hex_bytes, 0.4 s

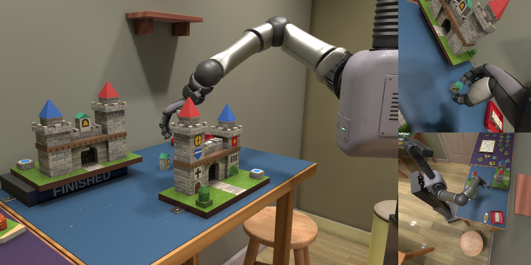R -69 235 921, 0 100 -1, -92 1 39, 34, tips 13 17 104, 17 63 105, 3 64 105, -11 65 103. Base. Camera 352, 0 24 97, 100 0 0

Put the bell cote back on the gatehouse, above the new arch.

6E999A9BD7F87F77338AB800800800800800800800800800800800800800800800
